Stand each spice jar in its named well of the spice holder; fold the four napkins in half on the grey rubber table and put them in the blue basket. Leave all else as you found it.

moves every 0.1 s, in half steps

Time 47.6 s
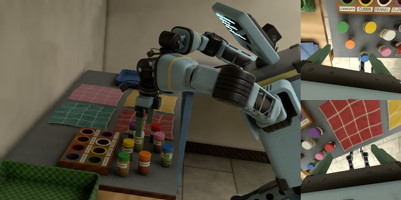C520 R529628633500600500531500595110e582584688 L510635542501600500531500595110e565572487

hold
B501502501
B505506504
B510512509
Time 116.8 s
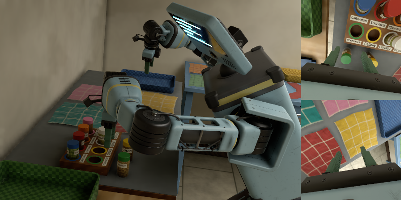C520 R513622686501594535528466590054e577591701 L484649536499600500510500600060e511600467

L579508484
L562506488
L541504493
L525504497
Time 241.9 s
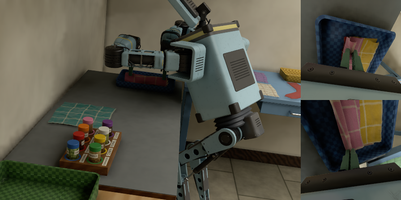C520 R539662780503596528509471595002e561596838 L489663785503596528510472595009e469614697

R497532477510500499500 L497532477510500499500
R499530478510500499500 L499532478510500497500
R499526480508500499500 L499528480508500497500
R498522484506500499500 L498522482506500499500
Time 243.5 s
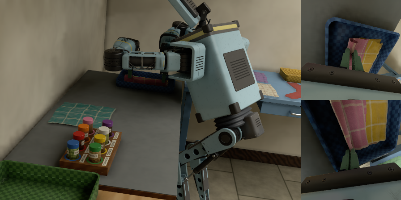C520 R538662776503595530509470595002e557597831 L489663781503595530510470595009e470616689

R502454516486500500500 L502454518486498500500
R503456525486500500500 L503456525486498502500
R502458531486500502500 L502458531486500502500
R504462533488500502500 L502462533486500502500
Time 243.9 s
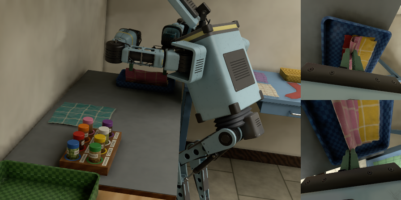C520 R539654781502598521509479597002e564593841 L489655786502598521509479597009e469608700

R503464535488500500500 L503464535488500500500
R503464535488500500500 L503464535488500500500
R503466537488500500500 L503466537488500502500
R503470541488500500500 L505468541488500502500
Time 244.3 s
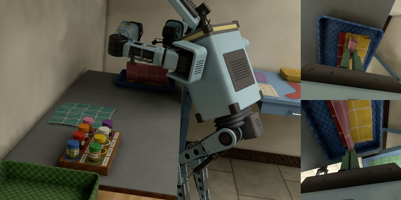C520 R540645789501599511509489599002e572592851 L490646794501599511509489599009e471603713

R502474545490500501500 L504474545490500503500
R504478547492500501500 L504476547492500501500
R506480547492502501500 L504480547492500501500
R504482545492502501500 L506482547492500501500
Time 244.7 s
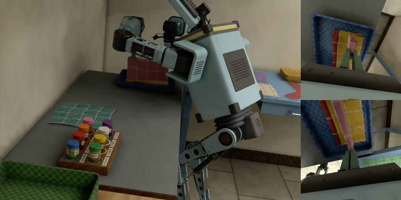C520 R541641798500600505510495599002e582593860 L490642803501600504510496599009e476599727

R503486539494500499500 L505486541494500501500
R502490531496500499500 L502488531496500501500
R501492520496500499500 L502492518
R500494512e513498508 L500496512
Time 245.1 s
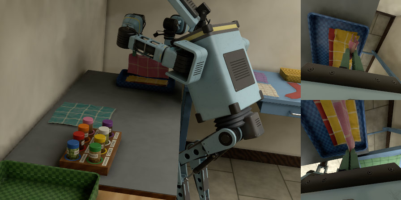C520 R541638806501600500510500600002e588594865 L491639810500600501510499600009e480597735

Re506496503 L499498506
R500498502
R500500500 L500500500498500500500
L500498500
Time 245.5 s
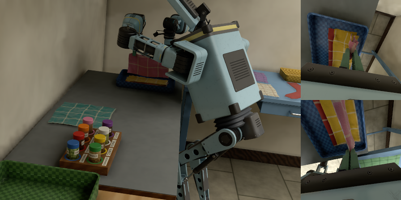C520 R541638806501600500510500600002e589594865 L491639811500600500510500600009e481597736

hold
hold
hold
hold
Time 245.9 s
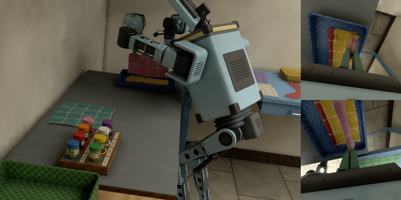C520 R541638806501600500510500600002e589594865 L491639811500600500510500600009e481597736

hold
hold
hold
hold
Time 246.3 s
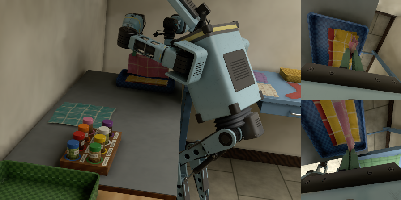C520 R541638806501600500510500600002e589594865 L491639811500600500510500600009e481597736

R500504498 L500504498
R501510496500500502500 L501510496
R499518494 L499518494
R499526490 L497526490e493506489
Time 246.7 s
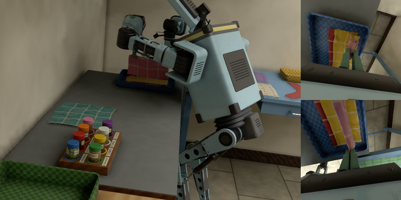C520 R541641805500600500510500600002e589595865 L491642810500600500510500600009e480598735

R498532486502500500500 L498532486504500501500
R498534482506498499500 L500534482508500499500
R499534478508498499500 L499536478508500499500
R497532477510500499500 L497532477510500499500
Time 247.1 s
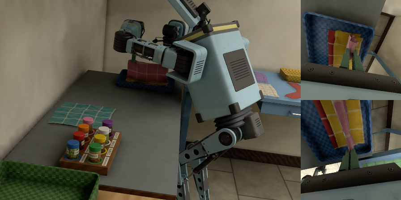C520 R541648801500600505509495599002e584597863 L491649806500600505510495599009e477601729

R497530475510500499500 L497530475510500497500
R498528471510500499500 L497528473510500497500
R498526471510500499500 L498526471510500497500
R498524471510500499500 L498524469512500500500
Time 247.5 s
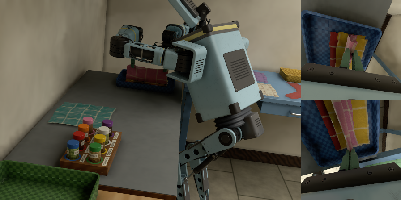C520 R540654795501599513509487599002e576598857 L490655800502599513509487599009e473606720

R498524469512500500500e463492463 L496524469512500500500
R498524469512500498500e459492460 L496524469510500499500
R498522469510500499500e463500461 L498524469510500497500
R498524471510500499500 L498526471512500498500
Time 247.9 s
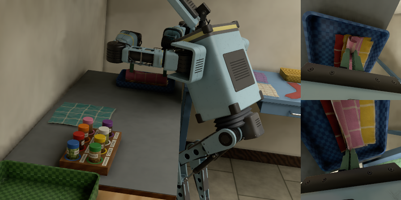C520 R540659788502598521509479597002e568598849 L490660793502598522509478597009e470611709

R498524471512500500500 L498524471512500500500
R498526471512500500500 L496526471510500499500
R498526471510500499500 L496528471510500497500
R497528473510500499500 L497528473510500497500
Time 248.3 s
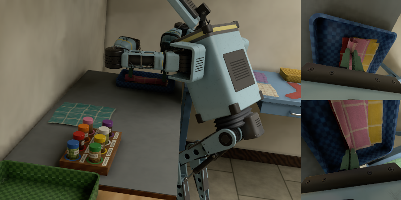C520 R539665782502595530509470595002e561599839 L489666787503595530508470595009e469615698

R497526475510500499500 L497524475510500499500
R497524477508500499500 L497522477508500499500e502508456
R499518480506500499500 L499520480506500499500
R500514486506500499500 L500516484506502499500
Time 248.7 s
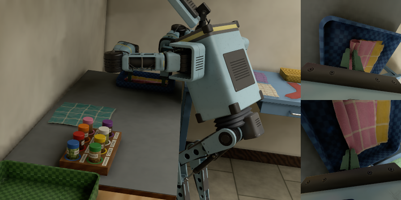C520 R539669778503594535509465593002e556601831 L489670783503593535508465593009e470618689

R499510490 L499512490
R499506494502500500500 L499506496502500500500
R498502498502500500500 L500502498
R500500500
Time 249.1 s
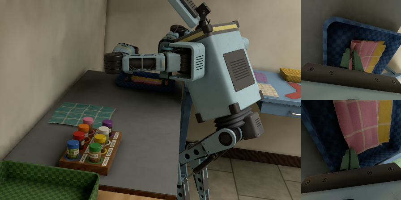C520 R538671776503593537509463592002e555602829 L489672781504593537509463592009e470619686

hold
hold
R499498494486500502510 L499498494486500502504
R498498486471500502518 L498498488473500503511
R500498486466500501500 L500496486467500504500
